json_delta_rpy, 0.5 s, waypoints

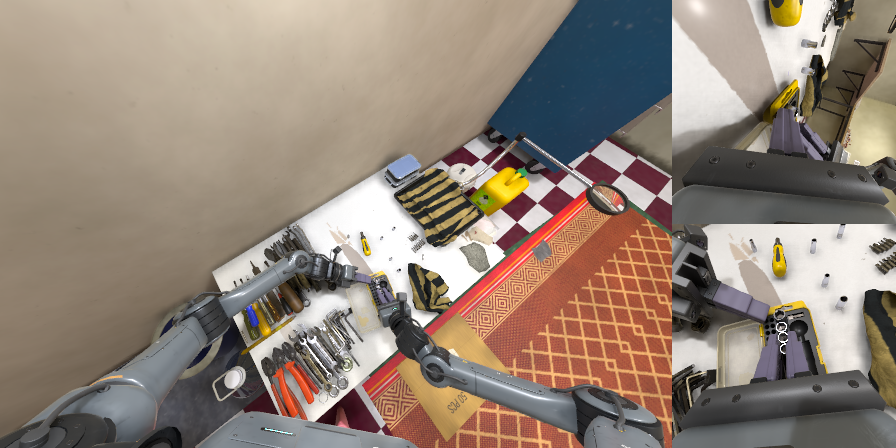R 345 -140 49, 65 30 -70, 41 -91 0, 13. L 390 -84 35, 2 -88 -48, 1 -48 88, 0. Base. Camera 220 9 881, 41 6 -91, 14 -99 0

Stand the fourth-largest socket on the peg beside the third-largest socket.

{"right": {"position": {"x": -1.8, "y": 1.1, "z": -1.0}, "rotation": {"roll": 0.1, "pitch": 0.1, "yaw": 0.0}, "grip": 0.29}, "left": {"position": {"x": -3.5, "y": 2.0, "z": -7.7}, "rotation": {"roll": 1.2, "pitch": 0.0, "yaw": 0.0}}, "base": {"forward": 0.2, "left": 0.0, "turn_left": 0.0}}
